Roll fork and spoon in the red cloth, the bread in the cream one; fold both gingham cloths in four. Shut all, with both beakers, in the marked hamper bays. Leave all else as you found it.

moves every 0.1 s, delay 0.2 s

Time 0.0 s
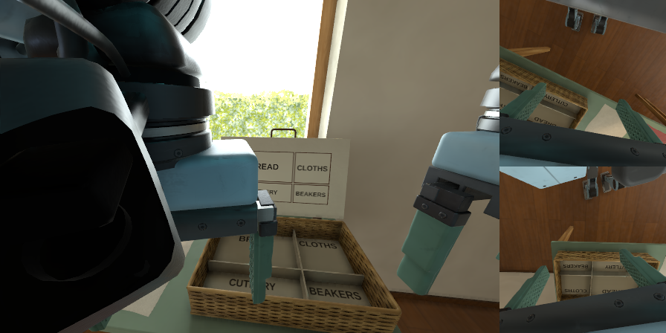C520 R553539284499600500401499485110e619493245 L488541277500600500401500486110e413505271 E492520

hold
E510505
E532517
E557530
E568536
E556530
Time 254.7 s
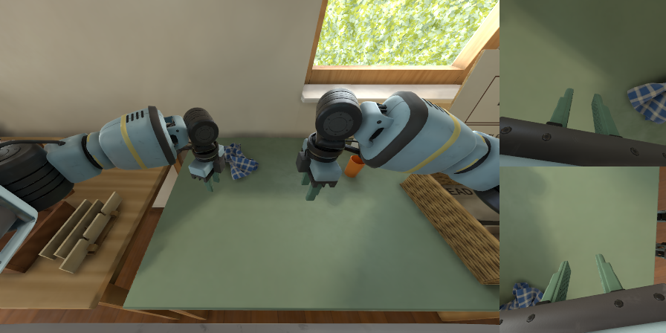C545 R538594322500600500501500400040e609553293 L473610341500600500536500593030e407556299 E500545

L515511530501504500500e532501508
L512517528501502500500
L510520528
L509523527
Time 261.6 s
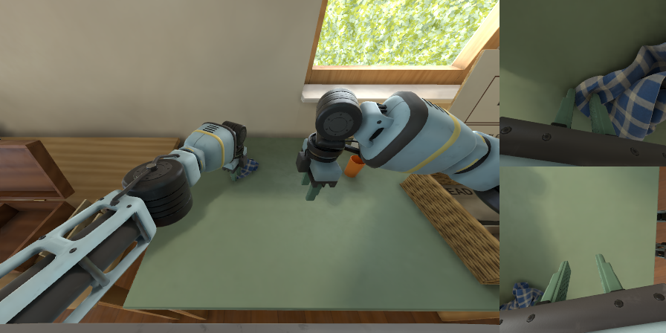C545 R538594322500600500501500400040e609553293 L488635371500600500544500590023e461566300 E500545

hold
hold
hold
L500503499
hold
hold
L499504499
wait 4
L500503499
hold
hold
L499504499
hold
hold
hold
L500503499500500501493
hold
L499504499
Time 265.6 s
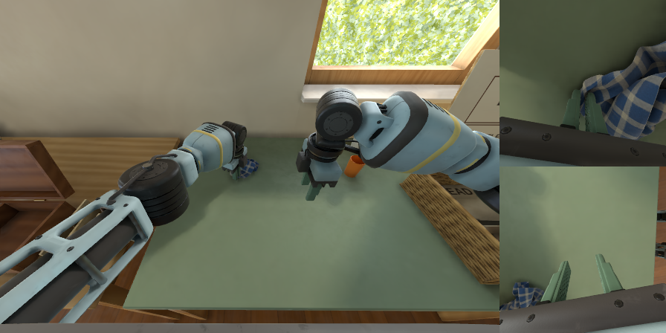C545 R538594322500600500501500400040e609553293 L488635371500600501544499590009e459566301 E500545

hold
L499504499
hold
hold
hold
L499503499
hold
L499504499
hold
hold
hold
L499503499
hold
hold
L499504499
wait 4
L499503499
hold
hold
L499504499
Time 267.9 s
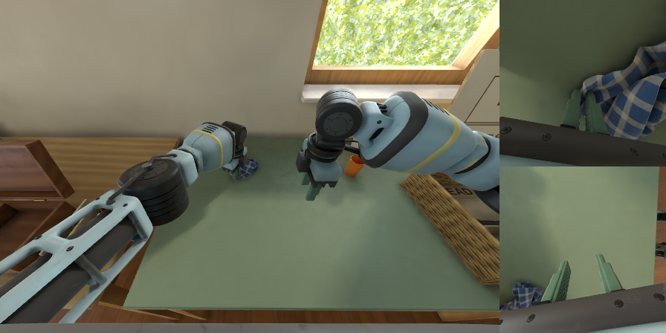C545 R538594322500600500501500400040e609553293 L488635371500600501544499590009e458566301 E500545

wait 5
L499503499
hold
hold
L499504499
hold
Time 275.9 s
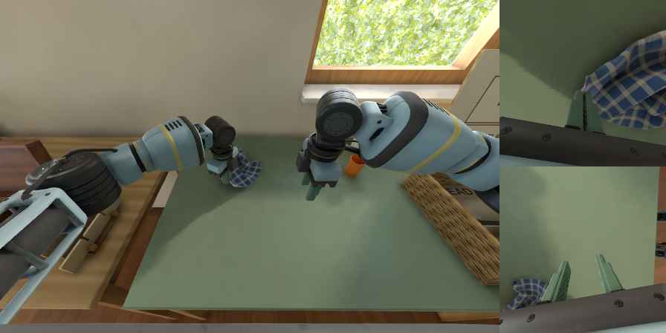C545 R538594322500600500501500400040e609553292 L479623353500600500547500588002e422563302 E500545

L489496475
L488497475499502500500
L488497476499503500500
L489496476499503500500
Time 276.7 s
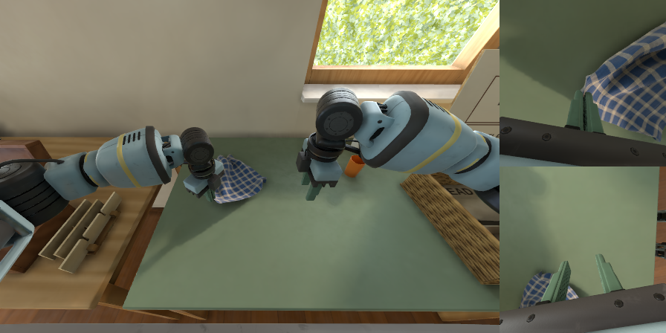C545 R538594322500600500501500400040e609553292 L469619332500600500554500584002e401563295 E500545

L489497475499503500500
L490497479499502500500
L492497484500502500500
L495498490
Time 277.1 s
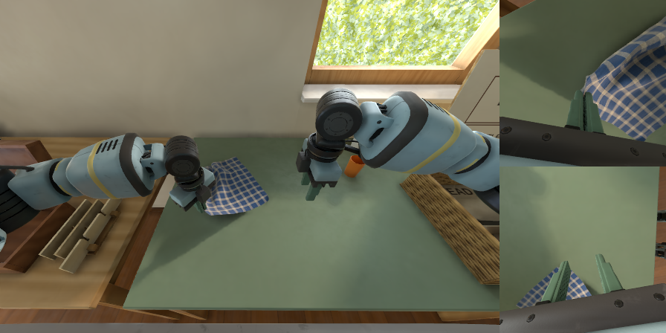C545 R538594322500600500501500400040e609553293 L464618321500600500557500582002e393562290 E500545

hold
hold
L500500500499500500500
L500500500
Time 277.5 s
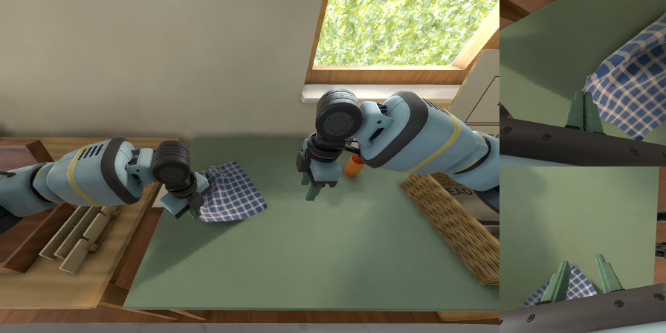C545 R538594322500600500501500400040e609553293 L462617316500600501559499581002e389561288 E500545

R499501500500499500497
R498502501500496500500
R496505503500492500497
R494507504500489500500
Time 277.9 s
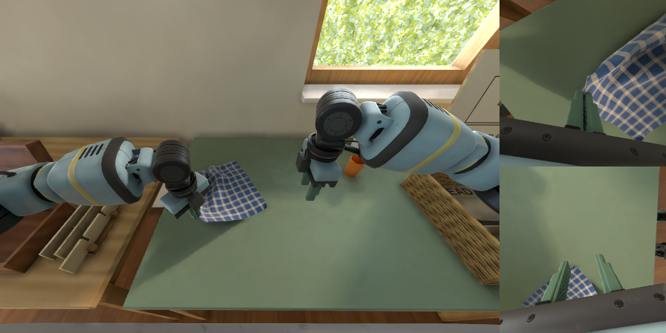C545 R538594322500600500502500400037e609553293 L462617316500600500559500581002e390561288 E500545

R492509505500487500497
R492509505500485500500
R492509505500485500500
R492509505500486500500
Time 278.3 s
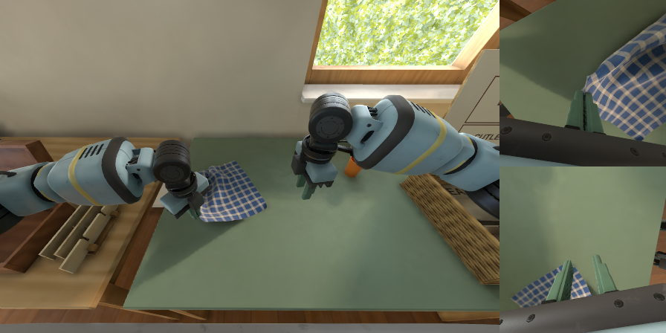C545 R536597324500600500517500401031e606555294 L462617316500600500559500581002e390561288 E500545

R492509505500486500500
R492509505500485500500
R492509505500485500500
R492509505500485500500
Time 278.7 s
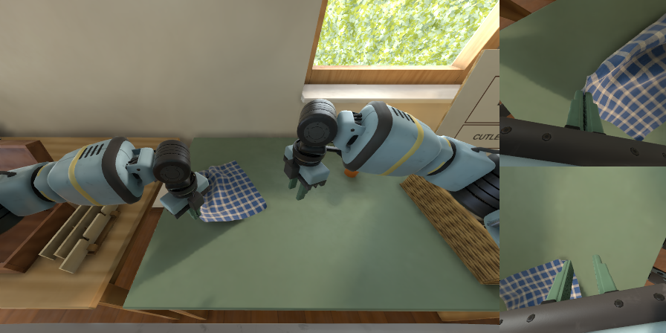C545 R532601326500600500538500408031e603556296 L462617316500600500559500581002e390561288 E500545

R492509505500485500500
R492509505500486501500
R491510505500486501500
R492509506501486500500
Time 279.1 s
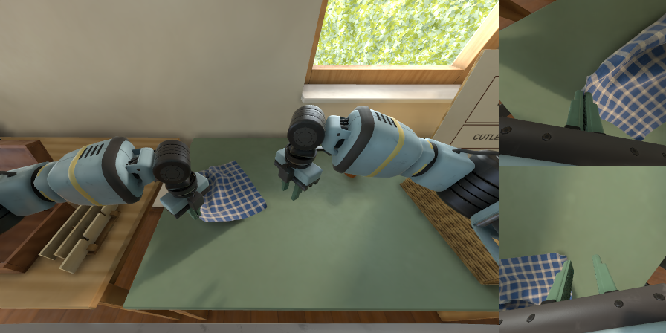C545 R529605328501600499558499419031e599558297 L462617316500600500559500581002e390561288 E500545

R492509505501485500500e492500504
R492509505500485500500e493500503
R492509505500486500500e492502503
R492509505500486500500e491503503
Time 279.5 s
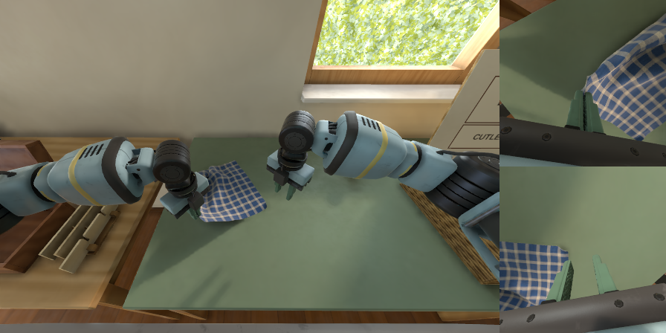C545 R526608330500600500572500431031e596559299 L462617316500600500559500581002e390562288 E500545

R492510505500486500500e491503503
R492509505500486500500
R491509505500486500500
R492511505500487501500
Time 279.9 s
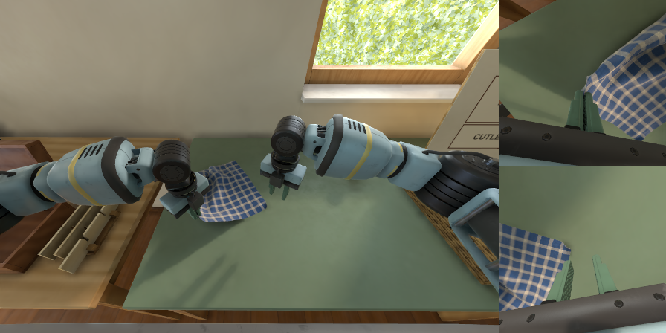C545 R522613332500600500587500451031e592560300 L462617316500600500559500581002e390561288 E500545

R491515505500489501500
R490522504
R489525504
R490522503
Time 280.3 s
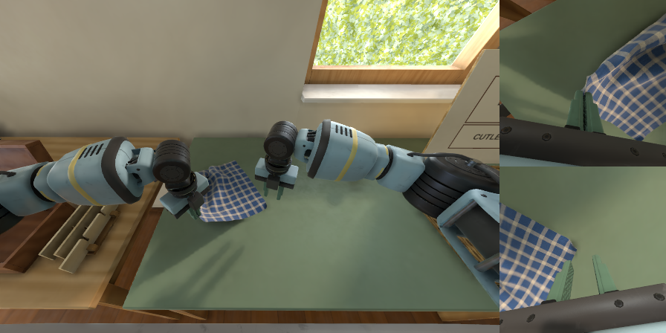C545 R518618334500600500595500468031e588563301 L462617316500600500559500581002e390561288 E500545

R493516502
R497508501
hold
hold
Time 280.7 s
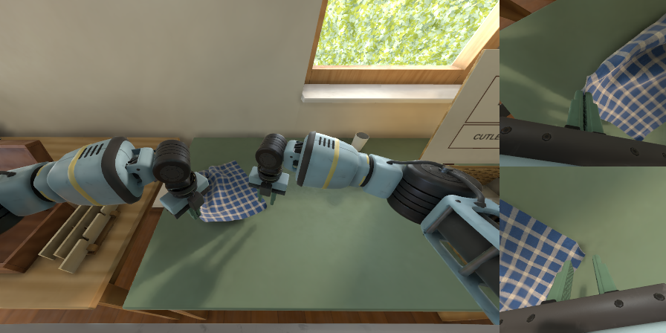C545 R514627336500600500595500469031e583567301 L462617316500600500559500581002e390561288 E500545

R499502501
R498504501
R497507502
R497508502
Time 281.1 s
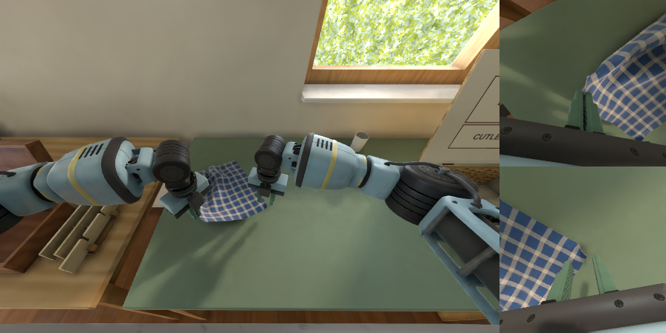C545 R513628336500600500595500469031e583568301 L462617316500600500559500581002e390561288 E500545

R498507502501499499500
R498505502
R499503501500500500500
hold
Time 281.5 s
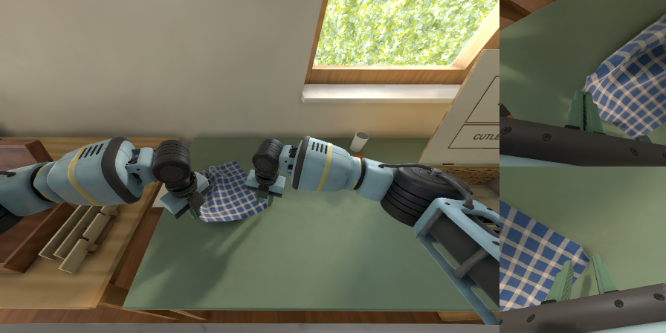C545 R512631337501600501595500470031e581569301 L462617316500600500559500581002e390561288 E500545

hold
hold
R500502501
R500504501
R500506500
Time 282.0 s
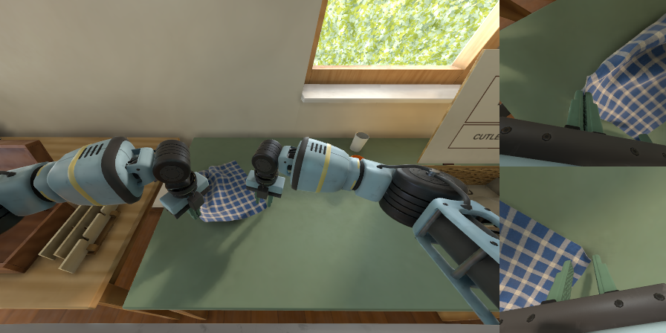C545 R512632337500600500595500470031e581570301 L462617316500600500559500581002e390561288 E500545

R500507500
R500507500
R500506500
R500503500500501501500
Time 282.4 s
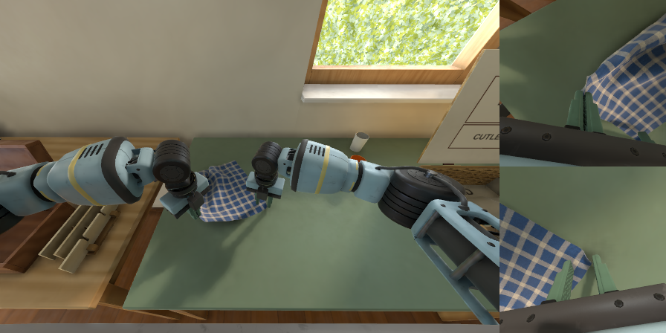C545 R512634337500600500595500470031e580571301 L462617316500600500559500581002e389561288 E500545

hold
R500500500500500500500
hold
hold
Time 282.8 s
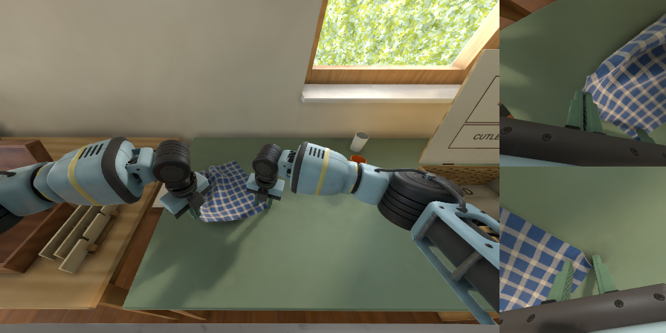C545 R512635337500600500595500469031e581572300 L462617316500600500559500581002e389561288 E500545

R500501500
R500503500
R500504500
R500504500500500500492
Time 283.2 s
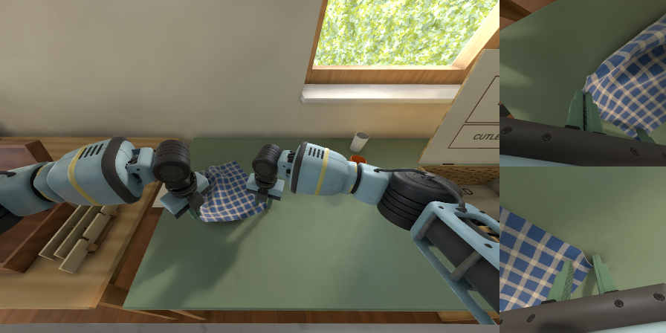C545 R512636337500600500595500469031e580572301 L462617316500600500559500581002e389561288 E500545

hold
hold
hold
R501503500500500499493
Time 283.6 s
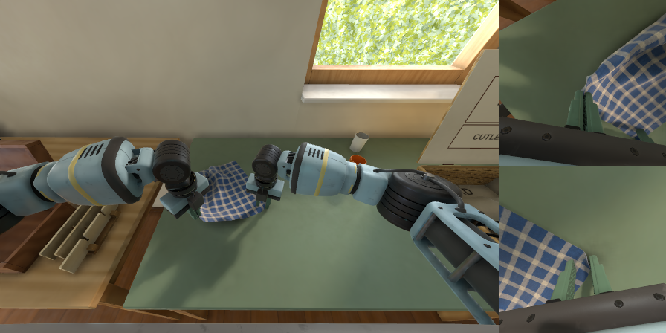C545 R512636337499600501595501469023e580572301 L462617316500600500559500581002e390561288 E500545

hold
hold
R501504499499500500500
R501503499499500500494
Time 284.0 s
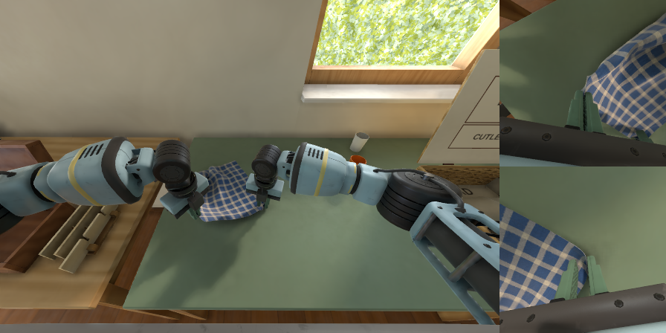C545 R512636337500600501595501470016e580572301 L462617316500600500559500581002e390561288 E500545

hold
R501504500500500499497
hold
R502503500499500500495
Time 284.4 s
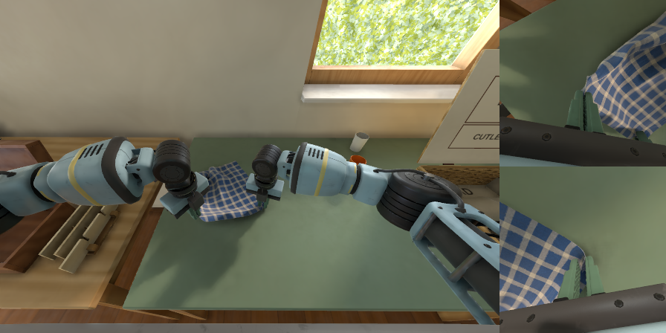C545 R512636337499600501595501470006e580572301 L462617316500600500559500581002e390561288 E500545

hold
hold
R501504499500501499500
hold
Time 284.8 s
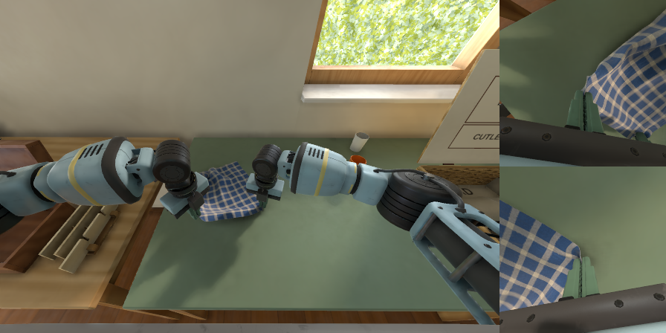C545 R512636337499600500595501470001e580572301 L462617316500600500559500581002e390561288 E500545

R501503500
hold
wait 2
R502497500500501500500 L501496503
R504490501500503500500 L501491507500501500500
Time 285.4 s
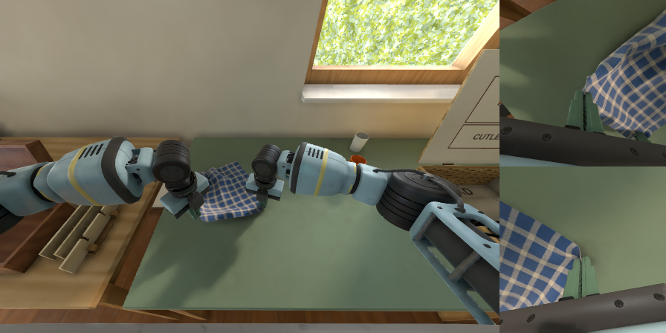C545 R512636337500600500595500469001e580572301 L462617316500600500559500581002e390561288 E500545

R505481502500504500500 L501485511500502500500
R506476502500505500500 L502482512500503500500
R506474503499506500500 L502481513
R506474503499506499500 L502481513500502500500
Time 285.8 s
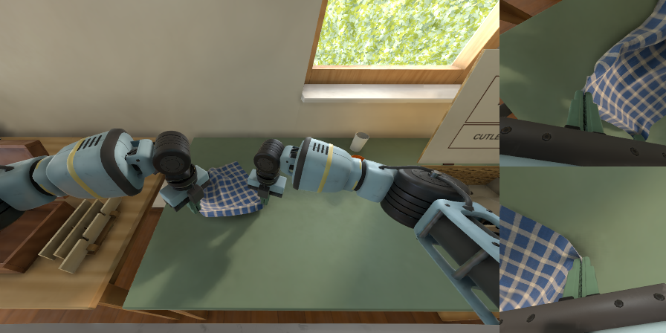C545 R513632338500600500594500466001e582570301 L462613319500600500560500580002e390560289 E500545

R506474503500506499500 L501481514500502501500
R506473502500506500500 L502480514501503501500
R507474502500506500500 L502481513501503500500e507487505
R506474503500506500500 L502481513500502500500
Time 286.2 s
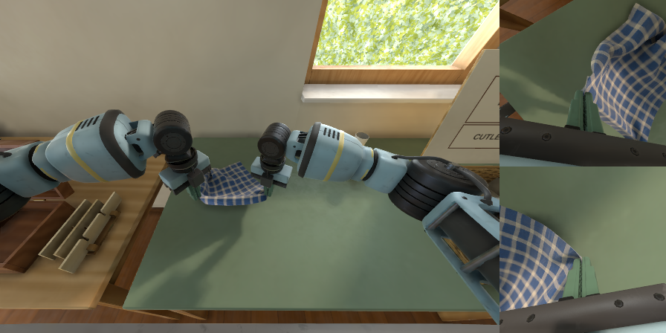C545 R516619339500600500590500457001e584565301 L463604325500600500563500578002e393556291 E500545

R506474503499505500500 L503481513
R506474504499505500500 L505482513500501500500
R507475506500505500500 L505481514500501500500
R507475508500505499500e502484501 L505481514500502500500
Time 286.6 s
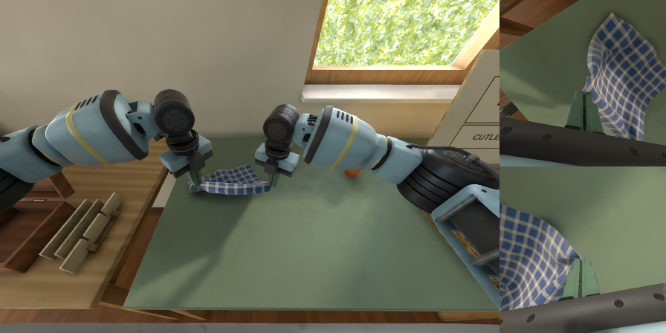C545 R519608340500600499586500450001e586560302 L464596331499600500565500576002e396551294 E500545

R508475509500504500500e502484501 L505481513
R508476508500504500500e501485501 L505482513500501500500
R508475508500504500500 L505480514501501500500
R507475508500505500500 L505481513
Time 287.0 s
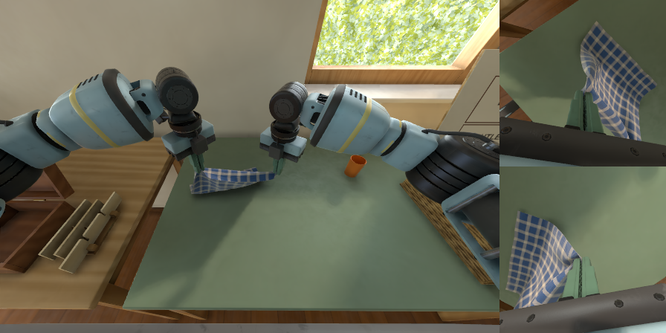C545 R522597344500600499583500444001e587554302 L466587337500600500567500575002e401547296 E500545

R507475508500504500500 L505481513500501500500
R507475508500504500500 L505482513
R507476508500504500500e500481499 L505481513500501500500
R507476508500504500500e499476499 L505481513500502500500e513485503
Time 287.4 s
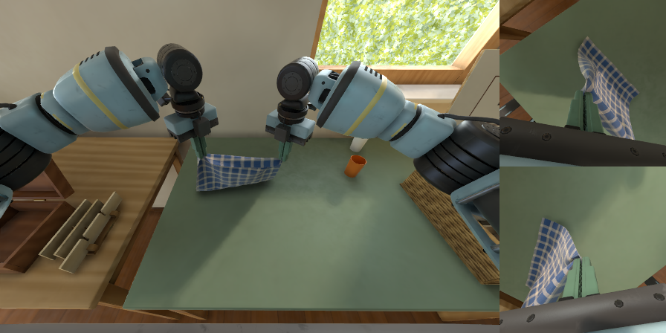C545 R525587347500600499580500439001e587548302 L468580342500600500568500574002e406543299 E500545

R508475509501505499500e498478499 L505481513e514481502
R508475508500505500500e497483499 L504481514501501500500e513480501
R507475508500504500500e497482498 L504481514501501500500e514483501
R507476508500504500500e496478497 L504482513e516486503
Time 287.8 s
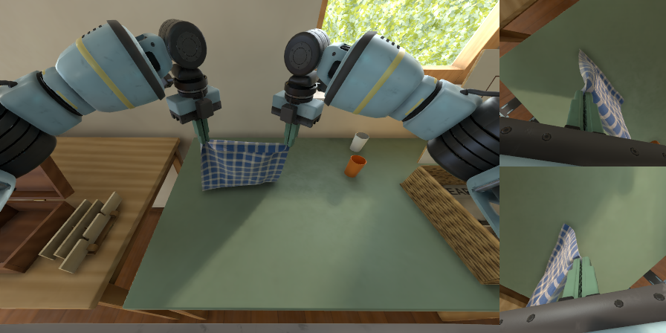C545 R528575351500600500575500434001e586539302 L471571348500600500569500572002e412536300 E500545

R506480507500503500500 L504485510500501500500
R504485505500502500500 L503489508
R502493503 L501494505
R501497501
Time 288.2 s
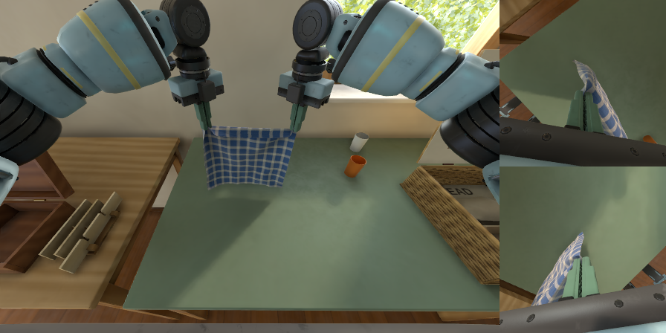C545 R531566354500600499572500430001e585531301 L472564353500600500570500571002e419530301 E500545

hold
hold
hold
hold
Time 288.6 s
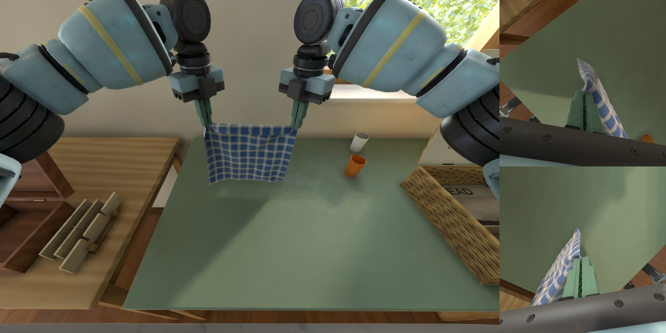C545 R531565354500600499571500430001e584530301 L473563354500600500570500571002e420529301 E500545

hold
hold
hold
hold
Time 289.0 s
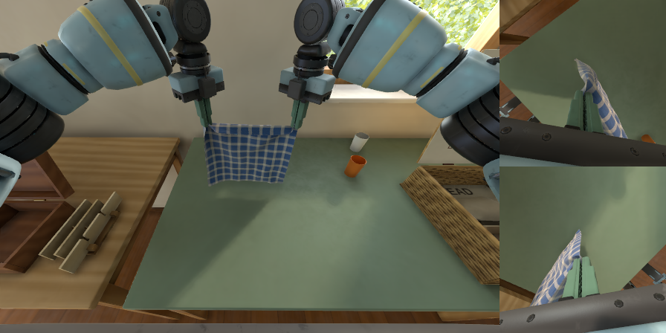C545 R531565354500600499571500430001e584530301 L473563354500600500570500571002e420530301 E500545

hold
hold
hold
hold
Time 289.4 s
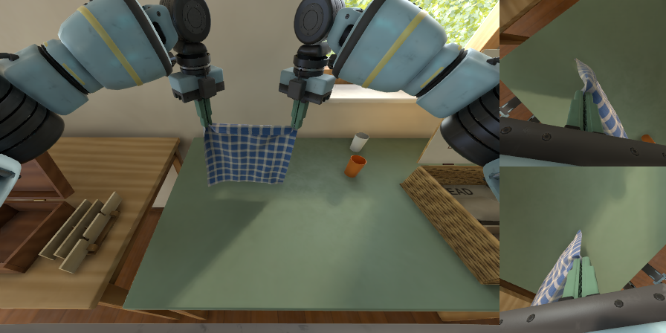C545 R531565354500600499571500430001e584531301 L473563354500600500570500571002e420530301 E500545

hold
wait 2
R500500494 L500500494
R500500488499501500500e508495497 L500501488499500500500e492496498
R500500482498501500500e511491495 L500501482497500500500e489493496
